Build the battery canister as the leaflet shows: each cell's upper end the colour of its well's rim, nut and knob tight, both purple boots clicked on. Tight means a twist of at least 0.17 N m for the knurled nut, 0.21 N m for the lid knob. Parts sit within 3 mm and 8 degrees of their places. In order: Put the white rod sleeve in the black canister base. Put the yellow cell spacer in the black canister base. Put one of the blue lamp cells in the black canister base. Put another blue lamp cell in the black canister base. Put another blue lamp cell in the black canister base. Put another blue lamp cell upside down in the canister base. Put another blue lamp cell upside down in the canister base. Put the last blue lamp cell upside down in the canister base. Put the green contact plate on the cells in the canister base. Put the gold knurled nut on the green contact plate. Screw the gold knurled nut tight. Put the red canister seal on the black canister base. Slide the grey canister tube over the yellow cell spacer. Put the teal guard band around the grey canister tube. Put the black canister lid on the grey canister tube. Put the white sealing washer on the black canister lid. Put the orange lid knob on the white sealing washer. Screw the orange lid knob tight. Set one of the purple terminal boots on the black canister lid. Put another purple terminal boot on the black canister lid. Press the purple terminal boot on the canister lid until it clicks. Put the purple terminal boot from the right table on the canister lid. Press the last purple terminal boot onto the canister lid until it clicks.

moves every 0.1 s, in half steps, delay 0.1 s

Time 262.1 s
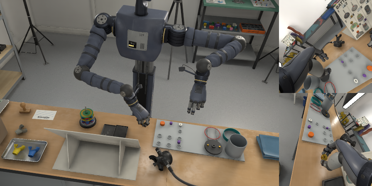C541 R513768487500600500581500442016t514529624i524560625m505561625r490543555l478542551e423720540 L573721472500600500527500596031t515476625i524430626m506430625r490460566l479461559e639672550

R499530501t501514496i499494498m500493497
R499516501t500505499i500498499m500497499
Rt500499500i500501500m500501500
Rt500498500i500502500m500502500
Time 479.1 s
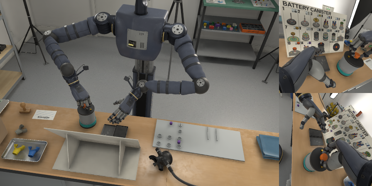C541 R432744497500600500564500423020t515528624i524563625m506563626r490540563l479539557e373688581 L467751494425565509513501599096t515517620i521390622m504388623r487388619l472391599e585709504

R501500501500578500500r500500497l500500498 L428522513502496517500
R501500501500586500500r500500497l500501498 L428522513502498511500
R501500501500596500500 L429524510501498507500e431534513
R503500500501602501500 L432522508e431524510
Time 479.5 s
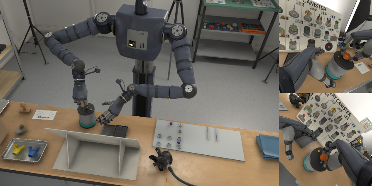C541 R432744497501600500507500400020t514528624i524563625m506563626r491540559l479539554e374693581 L451756496418556509511499599096t515517620i521390622m504388623r487388619l472391599e572721507

R503500500501600501500t503511498i499495499m500493497r500501499l500501499 L437520508t500497502i500504502m500505502r500503502l500505503e436516509
R503500500500568503500t501504499i500498499m500497499l500500499 L447512504t500495502i500505502m500506502r500504503
R503500500500530503500t500499500i500501500m500501500r500500501l500500501 L457506503i500503501m500501500r500505502
R501500501501510501500t500499500i500503500m500502500r500499501l500499501 L474502504t500494501i500503501m500501500r500503501
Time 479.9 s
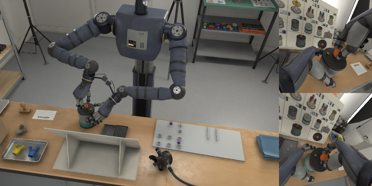C541 R432744497501600499443500418021t514527624i524563625m507563626r491541558l479540552e381701569 L436760498417555509510500600096t515515622i521393623m504392624r487390620l472395602e558724509

R501500501t501498500i500504500m500503500 Lt500500501i500500501m500501501l500499500
Rt501497500i500505500m500504500 Li501500500m500501500r500503500l500502502
Rt501495500i500505501m500507500r500500502l500500502 Lt500496501i500503501m500502500
Rt501498500i500504500m500505499r500500503l501499503 Lt500501500i500503501m500501500r500500501l500501500
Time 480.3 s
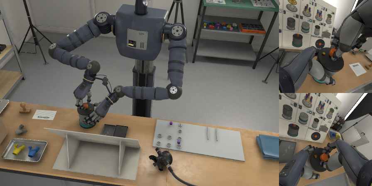C541 R432744497500600499440500420027t514524624i524567625m507567626r491540559l478540553e382701567 L433760498417555508509500600096t515512623i521392623m504393625r488394621l471395602e554725510

Rr500499503 Lt500500501r500498500l500498499
Rr500500502l501499503 Lt500502500
Ri499501500r500500502 Li500501500
R500498503
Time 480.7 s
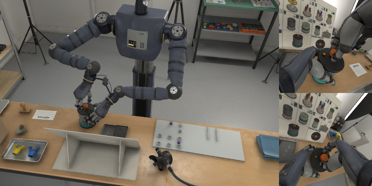C541 R432744497500600500440500420034t515522624i524571625m507572625r491539562l479538557e382701567 L433760498417555508509500600096t515512623i521394624m504394625r488394622l472397603e554725510

Rr499500502l500500501
hold
Rr500500502l500501501
R500500503
Rr500501501l500501501
R500500503500480500500l500500501 Lt500496501i500501500m500506500r500506500l500503502
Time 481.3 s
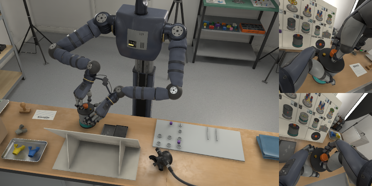C541 R432744497500600500440500420034t515522624i523571625m507572625r490539565l479539559e382701567 L433760497417555508509500600096t515512623i521395624m504394625r488394621l472396602e554725510

R500500503500436500500
R498498504500404500500 Lt500497501m500506500r500505500l500503502
R498498507500394500500 Lt500494500m500506500r500506500l501504502
R498498504499398499500e469446549 L498502507m500506500r500506500
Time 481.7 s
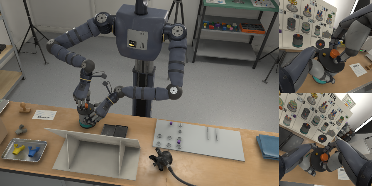C541 R432744497500600501478501402034t515522624i523571625m507572625r490540566l479539560e377697576 L433760497417555508509500600095t515508624i521396625m504400625r488400621l472399604e554725510

R499498501499410499500 L498504507t499500500m500506500r500506500l500504502
R499496499499420499500 Lt500495501i500504501m500502500r500501500
R500498500500422497500 L498504507t500479503i500511503m500505501
R497498500500422497500 Lt501463501i499518504m500510500
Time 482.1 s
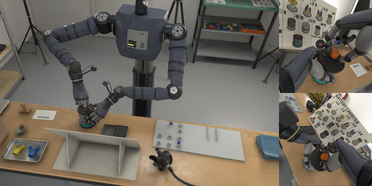C541 R432744498499600501546501411034t515522624i523571625m507572625r490540566l479539560e372688583 L433760497417555508509500600091t515506624i521396625m504404625r488406621l472404606e554725510

R499498501499422499500 Lt501460500i499521504m500512500
R499498501499416499500 Lt501461499
R499500501499408499500
R500500500499400499500
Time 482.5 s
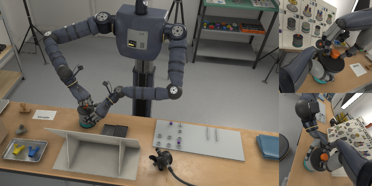C541 R432744498500600500589500454034t515522624i523571625m507572625r490540566l479539560e374689577 L433760497417555508509500600087t515503625i521398625m504404625r488405621l472404607e555725510

R500498500500396500500e540506416 L498504507
R500498500500422500500
R499498501500464500500
hold
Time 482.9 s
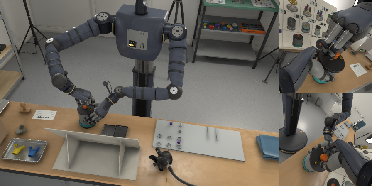C541 R432743498501600499598499522034t515522624i523571625m507572625r490540566l479539560e381691562 L433760497417554508510499600087t515503625i521398625m505404625r488405621l472404607e555725510

Rt500501500
R499500501t500505500i500496500m500495500
hold
Rt500505500i500496500m500495500
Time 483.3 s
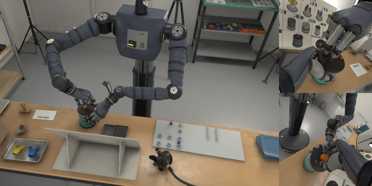C541 R432743498501600499597499526032t515524624i523571625m507571625r490540566l479539560e382691561 L433760497417555508509500600087t515503625i521398625m505404625r488405621l472404607e555725510

Rt500499500i500496500m500495500
Rt500499500i500496500m500495500
Ri500496500m500498500
R499502501501522501500i500496500m500501500
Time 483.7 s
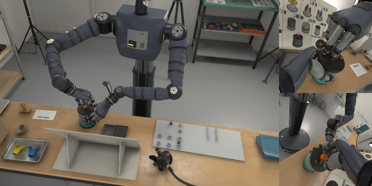C541 R432743498501600500597499526025t515525624i523565625m507565626r490540566l479539560e382691561 L433760497417555508509500600087t515503625i521398625m505404625r488405621l472404607e555725510

R499502501501556501500i500496500
R499502501500576500500t501509498i500497499m499495498
R499500501499580499500t502521494i499492497m499489496r500500497l500500498
R497500500499560499500t503532488i498486494m499483493l501500497e478486547
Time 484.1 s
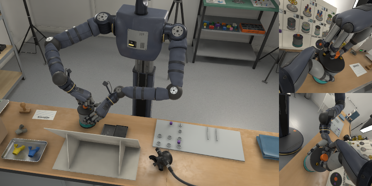C541 R432744498500600501600500491023t515526624i524562625m506565625r490540566l479539560e378691569 L433760498417555508509500600087t515503625i521398625m505404625r488405621l472404607e555725510

R497498500499526499500t504534486i497484494m499481492r500500497
R500498500i497483494r500500497l501501497
Rr500500497
Rl500500498
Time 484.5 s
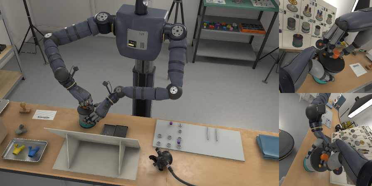C541 R432744498501600500594499465018t515529624i524561625m505563625r490540562l479539557e375689575 L433760497417555508509500600087t515503625i521398626m505404625r488405621l472404607e555725510

Rr500500497l500500498
R497498500499522501500
R497500500499556501500r500501497l500501498
R497500500500576500500
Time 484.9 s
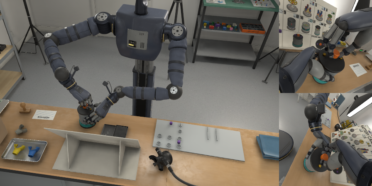C541 R432744498500600500591500458017t516529624i525561625m505563625r490540559l479540554e374689576 L433760497417555508509500600087t515503625i521398626m505404625r488405621l472404607e555725510

R497498500500578500500
R497498500500560500500t502533486i496484493m501482491r499501499l500501498
R497498500500530500500 Lt500462499i500519503
hold
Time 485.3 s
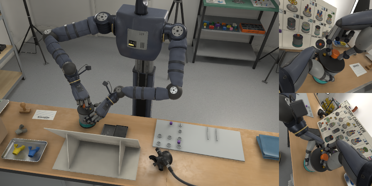C541 R432744498501600500558500418018t516529624i525561625m505563625r490541557l478541552e372687583 L433760498417555508509500600087t515503625i521398626m505404625r488405621l472404607e554725510

Rr500502499
hold
R499498501500516500500e501516507
R497500503500548500500
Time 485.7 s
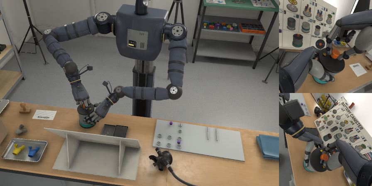C541 R432744498501600500555500416018t516529624i524561625m507564625r490543556l478541551e372687583 L433760498417554508509500600087t515503625i521398625m505404625r488405621l472404607e554725510

R497500503501572501500t502531487i497485494m499483492
R497500503501582501500t502525491i498488496m499485494l500501500
R496498501500568500500t503528489i497486495m499483493
R496498501500534500500t503531487i497484494m499482492
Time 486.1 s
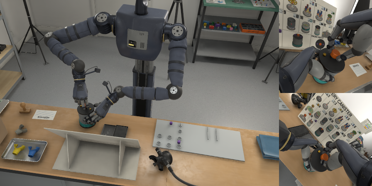C541 R432744498500600500510500400018t514529624i524561625m507564625r490543556l478542551e374693582 L433760498417554508509500600087t515503625i522398625m505404625r488405621l472404607e554725510

Rt503533486i497483493m499481491
hold
R497498503500500500500
hold
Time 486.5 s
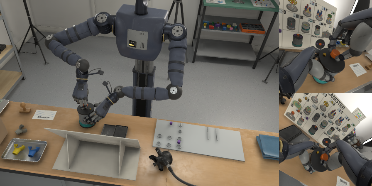C541 R432744498501600500495500400018t515529624i525561625m508564626r490543556l478542551e375694580 L433760498417554508509500600087t515503625i522398625m505404625r488405621l472404607e554725510

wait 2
Rt502519494i498491497m498489496
Rt500502500i500499500m500499500
Rt500499500i500501500m500501500
Rt500498500i500503500m501503500
Rt500497499i500504499m500503499
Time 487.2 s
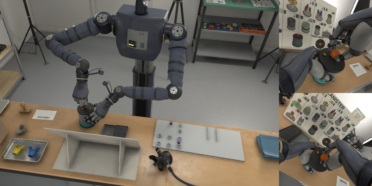C541 R432744498500600499494499400022t515527624i525562625m507566626r490543556l478542551e375694580 L433760498417554508509499600087t515503625i522398625m505405625r488405621l472404607e554725510

Rt500495500i499506500m500505500r500499502l500499501
R500500500i499506500m499504500r500498504l500499503
Rt500498501m499502500r500496505l500499504
R501500501500482500500r500498506l501498506
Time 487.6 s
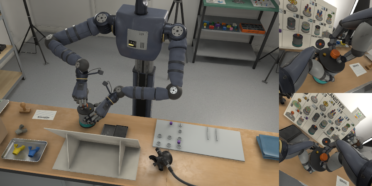C541 R431744498500600500494500400031t515523624i525569625m507571626r490542558l478541552e375694580 L433760498417554508509499600087t515503625i521398625m505404625r488405621l472404607e554725510

R500500503501444501500t500501500i499500500r500500504
R499500501500418500500r500501503l500500503
R499498501499418499500r500500502l500500502
R500498500499422499500r500500502
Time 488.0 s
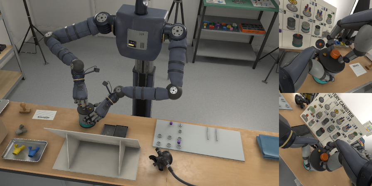C541 R431744498500600500531501405032t515523624i524570625m506571626r490541563l478540558e373691584 L433760498417554508509500600087t515503625i521398625m505404625r488405621l472404607e554725510

R500498500499422499500r500500502
R500498500499422499500
R499500501500420500500l501499501
R500500500500412500500e520508444
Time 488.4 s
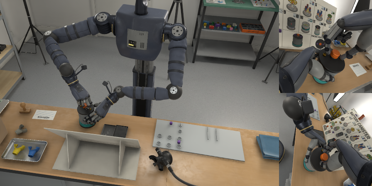C541 R431744498500600500579500438032t515523624i523570625m506571626r490540566l478540559e373689581 L433760498417554508509499600087t515503625i521398625m505405625r488405621l472404607e554725510

R500498500500404500500
R500498500500402500500
R501500501500414500500
R501500501500450500500
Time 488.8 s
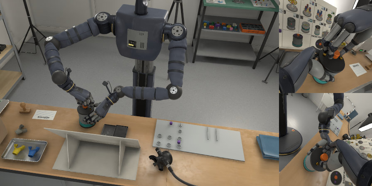C541 R431744498500600500600500504032t515523624i523570625m506571626r490540566l479539560e379692567 L433760498417554508509499600087t515503625i521398625m505405625r488405621l472404607e554725510

hold
hold
Rt500505500i500496500m500494500
hold
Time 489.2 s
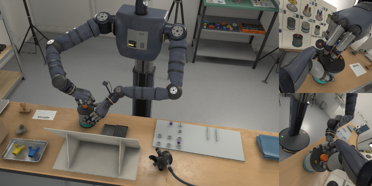C541 R431744499501600500597499526032t515523624i523570625m506571626r490540566l479539560e382692562 L433760498417554508509499600087t515503625i521398625m505405625r488405621l472404607e554725510

Rm500494500
Rt500499500i500496501m500494500
R500500500500510500500m500499500
R500502500500542500500i500495500e481494530
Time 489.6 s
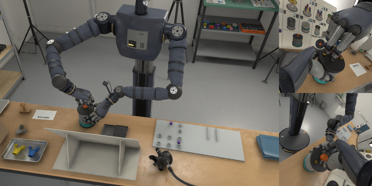C541 R431744499501600500597500526024t515526625i523566625m507565626r490540566l479539560e382692562 L433760498417554508509499600087t515504625i521398626m505405625r488405621l472404607e554725510

R499502501500570500500i500493500m500500499
R497500503500580500500t500503499i500497499m500497499
R497500503500572500500t501517496i499492497m499490496r500500498l500501498
R497500500499540499500t503529490i497486494m499484493r500500497l501500497
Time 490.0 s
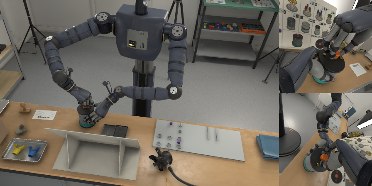C541 R432744499500600500598500482023t515525624i524562626m507565626r490540566l479539560e377691572 L433760498417554508509499600087t515503625i521398625m505405625r488405621l472404607e554725510

R499500499499512499500t504535486i497482493m499480491
Rr500500497l501500497
Rm499480491r500500497
R497498497499512501500l500500498
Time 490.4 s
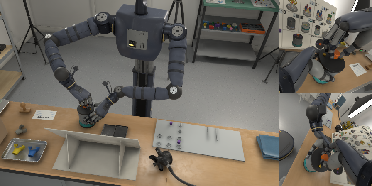C541 R432744499501600500594499465017t516529624i524559625m507564625r490540563l479539557e375691576 L433760498417554508509499600087t515504625i521398626m505405625r488405621l472404607e554725510

R496500498499542501500r500500497l500500498
R497500500500570500500l500500498e485480535
R497500500500578500500
R496498498500572500500t503533485r500501497l500501498
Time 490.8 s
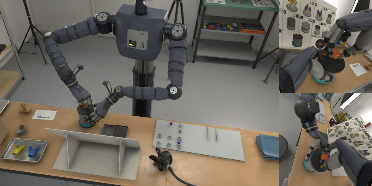C541 R432744499500600500579500439017t516529624i525559625m508564626r490540560l479539554e373688580 L433760498417554508509499600087t515503625i521398626m505405625r488405621l472404607e554725510

R496498498500544500500e496508517
hold
hold
R496498501499506501500r499501499l500501499
